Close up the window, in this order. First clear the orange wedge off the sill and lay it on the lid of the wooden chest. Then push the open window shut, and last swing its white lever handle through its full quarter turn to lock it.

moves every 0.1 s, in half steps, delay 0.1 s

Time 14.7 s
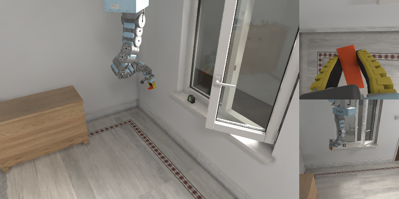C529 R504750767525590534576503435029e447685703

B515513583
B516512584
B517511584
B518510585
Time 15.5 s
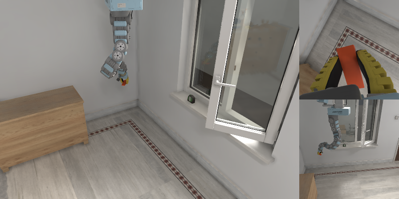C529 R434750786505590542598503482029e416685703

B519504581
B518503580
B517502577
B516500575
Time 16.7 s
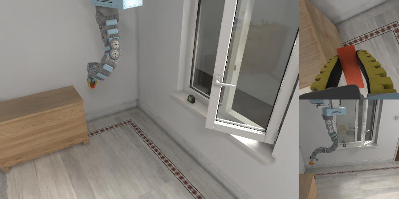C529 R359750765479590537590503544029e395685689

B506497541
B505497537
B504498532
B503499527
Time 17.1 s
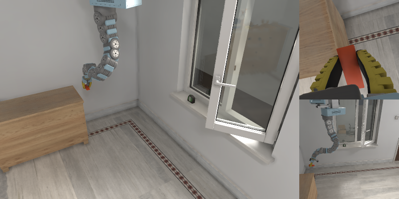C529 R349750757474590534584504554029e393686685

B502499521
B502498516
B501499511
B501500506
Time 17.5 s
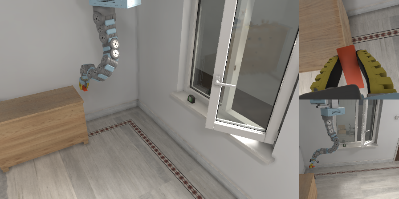C529 R345750753472590533581504558029e393686683

hold
hold
hold
hold
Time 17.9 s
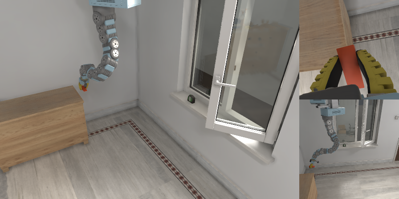C529 R345750752472590533581504558029e393686683

hold
R487500494500490500500
R470500489502480500500
R439500491502468502500
R411502492503460504500
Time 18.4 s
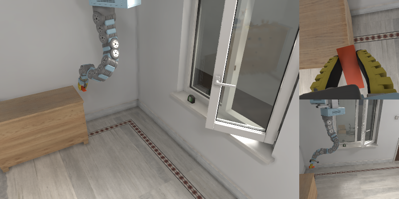C529 R340750751470590530575503567029e393687686

R392506498503460504500
R388512498503462504500
R398520501503470504500
R417524501501478504500
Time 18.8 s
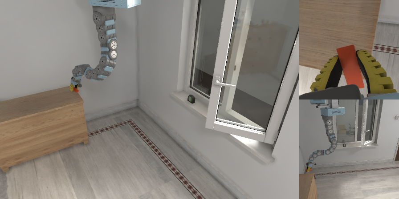C529 R317753750461589523552502585029e382691697

R439528501500484502500
R456530502500490502500
R464526503501494504500
R476528500500496502500
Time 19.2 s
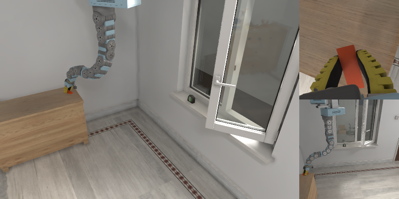C529 R304760750457588519543501590029e376692704

R482524503
R484522503500498500500
R488520502
R492520501
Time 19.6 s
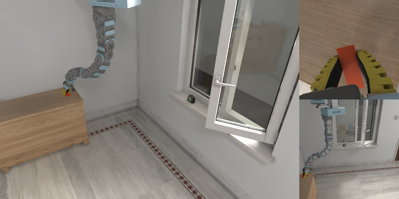C529 R300765751457588519541501591029e373693707

R496520501
R496516501
R496514501
R496512501
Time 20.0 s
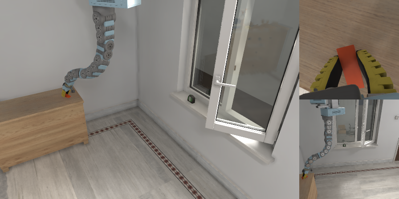C529 R299769751457588518541501591029e372694709

R496512501500498500500
R496510501
R498504500
hold
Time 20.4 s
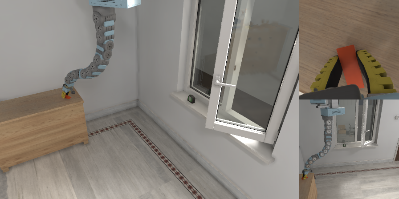C529 R298772751457588518541501591029e371695710

hold
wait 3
R500504500
R500508500
R500510500
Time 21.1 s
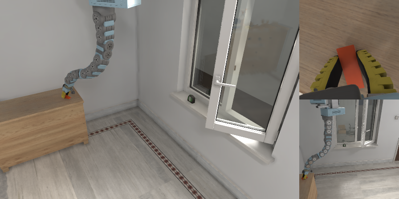C529 R298772751457588518541501591029e371695710

R500512500
R500512500
R502512500
R504514497
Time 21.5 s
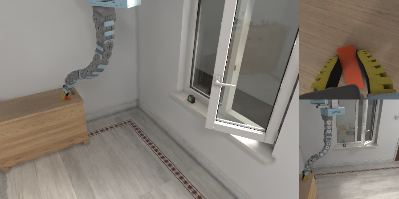C529 R298775751457588518541501591029e371695712

R502512500
R500510500
R500512502
R500500500
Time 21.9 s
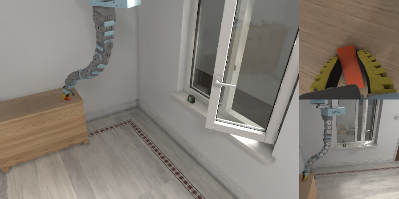C529 R298776751457588518541501591030e371695712

hold
hold
R500500502
hold
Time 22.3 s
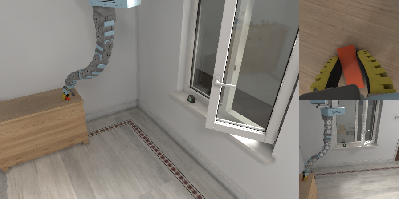C529 R298776751457588518541501591029e371696712

hold
R500500500500500500532
hold
hold
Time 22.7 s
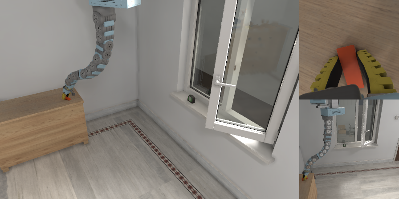C529 R298776751457588518541501591035e371696712

hold
hold
hold
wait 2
R504492499
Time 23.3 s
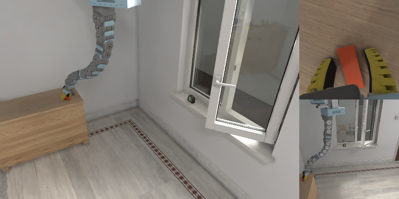C529 R298776751457588518541501591058e371695712

R508484499
R509480494
R507476495
R505468495
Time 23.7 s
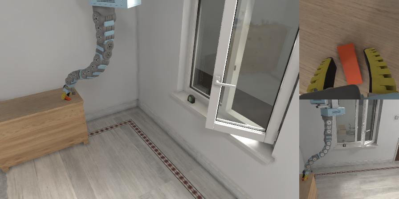C529 R300773750457588518541501591058e373695709

R507466493
R512462486502496500500
R510454480502492500500
R506444464504484499500
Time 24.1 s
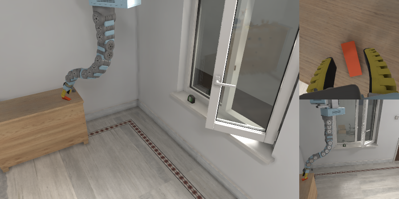C529 R302764748456588518539501592058e376693704

R501438449508476499534
R495442428509464496500
R490450412511454496500
R485458407514450497500
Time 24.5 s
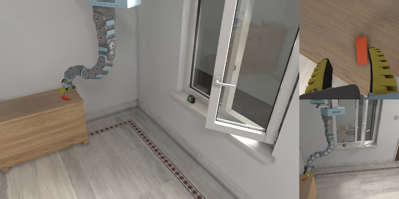C529 R302751735454588513518495598089e381690696

R486466405514450499500
R488472403514448499500
R490476402512448500500
R491476406512448500500e509494480
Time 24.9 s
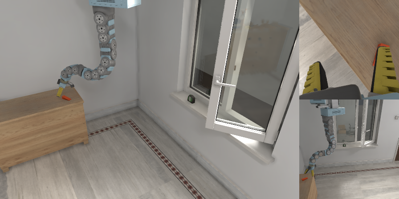C529 R299743714451587505480484596092e385689690

R493476408513450502500
R496478403513450502500
R501480404513448502500
R499478405511448504500
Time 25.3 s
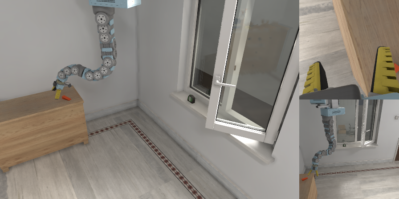C529 R298738694451587495445474579092e387688687

R499476407509450504500
R501474408509452504500
R504474412507452505500
R506478422505458505500
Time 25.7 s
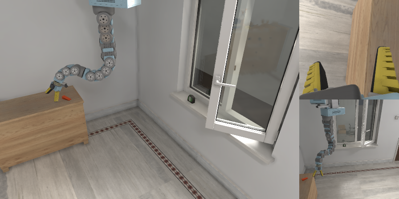C529 R299733673452586483421466551092e386688686

R504480436505466505500
R503484449503474504500
R502490465502480502500
R503496481
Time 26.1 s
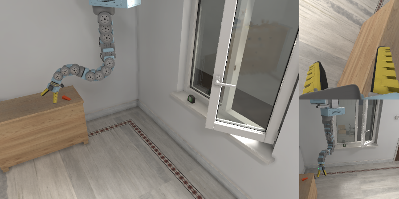C529 R300729660455586475412462529092e384687685

hold
hold
R500500502
hold
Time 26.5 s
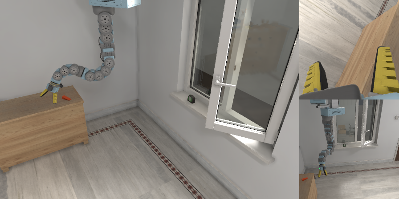C529 R300728658455586474412462527092e384687685

B499500504
B497501511
B495503519
B494505527
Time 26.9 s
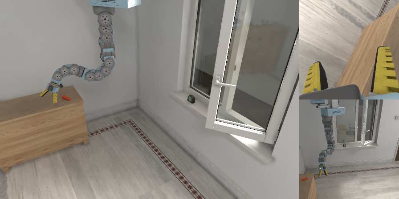C529 R302728655456586473411462525092e385687682

B492507535
B490508542
B488509548
B487511554
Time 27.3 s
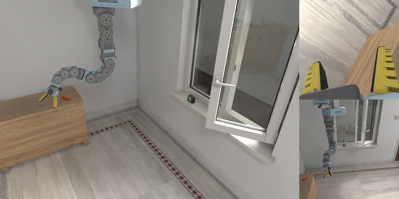C529 R309728634459586468409462515092e389686670

B486513560
B485515565
B485518570
B485520573
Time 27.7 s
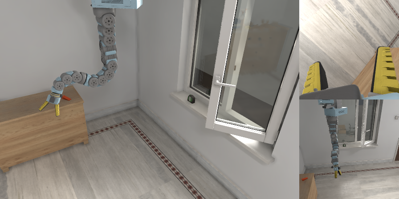C529 R326728601466586461408462497092e398687650

B485521576
B485523579
B486525581
B488527582
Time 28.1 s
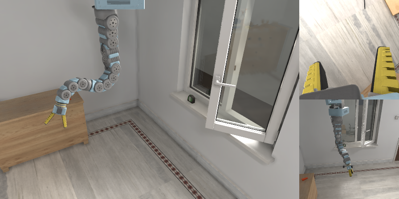C529 R353728563476586454411462475092e412686627

B490527582
B491527581
B493527579
B495526577
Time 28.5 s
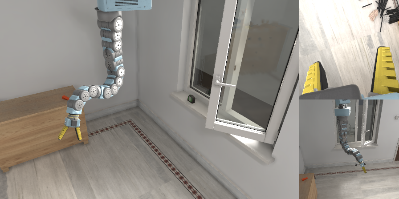C529 R389728529488586450420462454092e429686606

B497525574
B499524571
B500522566
B501520561
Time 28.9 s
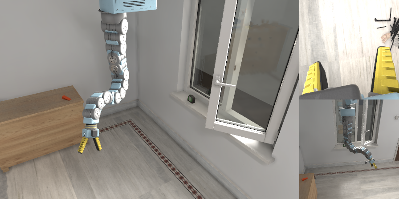C529 R425728505500586448432462437092e446686590

B502517556
B502515550
B502513543
B503511536
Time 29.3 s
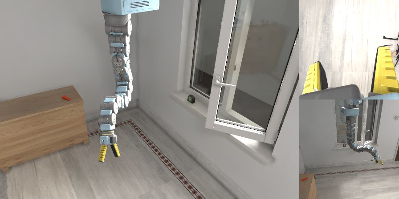C529 R453728493508586449444462427092e459686580

B503508529
B501506521
B500504513
hold
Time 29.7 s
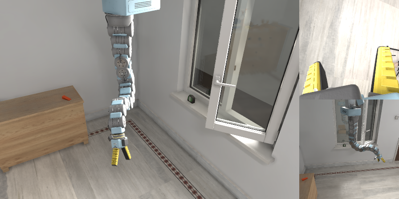C529 R467728489512586450450462422092e464686577

hold
hold
hold
hold
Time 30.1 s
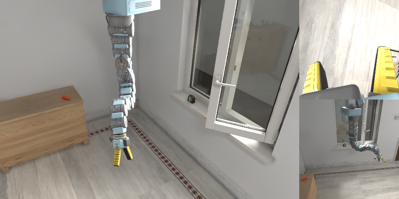C529 R467728489513586450450462422092e464687577

hold
R520494498498490502500
R544486494497478505500
R570478491497466505500
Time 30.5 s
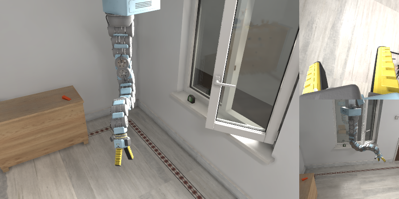C529 R472727488515585450457460419092e465686576

R588472492495456505500
R601468495493450505500
R606466499493448503500
R608460500492448501500
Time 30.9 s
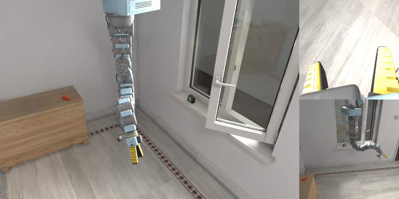C529 R493720488529584454490455411092e467684571

R611458504490448502500
R614458511490448500500
R611458518491448498500
R610456522489448496500e534482473
